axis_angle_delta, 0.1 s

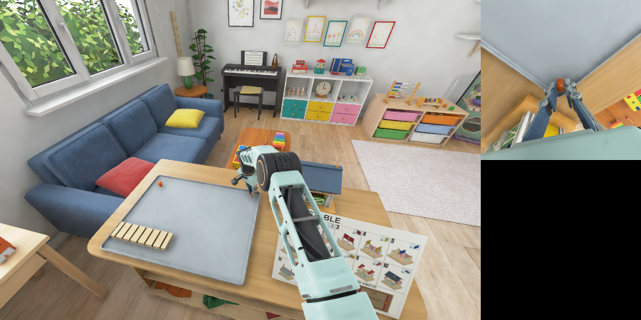R 676 241 38, 17 -11 -98, 50 86 -1, 18. Base. Camera 3 154 810, 75 17 -63, 22 -98 0

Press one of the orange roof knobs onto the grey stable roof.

position: 0.0 0.0 1.2; rotation: 0.33 -0.89 0.33 0.1; gripper: 0.9
base: 0.0 0.0 0.0
